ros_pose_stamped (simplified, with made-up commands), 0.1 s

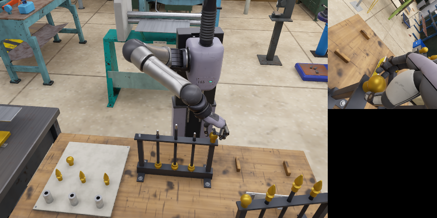R 483 -39 230, 0 -1 -100, 27 96 -1, 37, tips 13 14 105, 20 63 105, 5 64 105, -8 34 55. Base. Camera 1177 -276 906, -79 6 -61, 7 100 0
pose: {position: {x: 0.4826, y: -0.0388, z: 0.2301}, orientation: {x: -0.136, y: -0.991, z: 0.004, w: 0.001}}
gripper: {position: 0.0370}
thumb: {thumb_x: 0.0127, thumb_y: 0.0141, thumb_z: 0.1045}
index: {index_x: 0.0203, index_y: 0.0635, index_z: 0.1053}
middle: {middle_x: 0.0048, middle_y: 0.0638, middle_z: 0.1053}
ring: {ring_x: -0.0081, ring_y: 0.0338, ring_z: 0.0552}
base: {forward: 0.0000, left: 0.0000, turn_left: 0.000}

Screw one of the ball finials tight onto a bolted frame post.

pose: {position: {x: 0.4815, y: -0.0398, z: 0.2304}, orientation: {x: 0.181, y: -0.983, z: 0.000, w: 0.001}}
thumb: {thumb_x: 0.0128, thumb_y: 0.0142, thumb_z: 0.1045}
index: {index_x: 0.0203, index_y: 0.0636, index_z: 0.1053}
middle: {middle_x: 0.0047, middle_y: 0.0638, middle_z: 0.1053}
ring: {ring_x: -0.0081, ring_y: 0.0334, ring_z: 0.0545}
